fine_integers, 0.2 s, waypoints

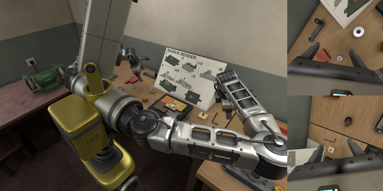R 463 -332 185, 39 -11 -91, -81 -51 -29, 78. L 517 272 119, 42 2 -91, -76 -53 -37, 96. Base. Camera -163 -442 702, 54 57 -62, 69 -72 -6
46291,-33217,18464,-25621,15006,-6121,7795,51733,27225,11941,-25115,13818,-5430,9601,0,0,0

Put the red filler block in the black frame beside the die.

46313,-33191,18437,-25489,15202,-6098,7795,52778,31454,11725,-27371,10021,-5923,9601,45,17,4
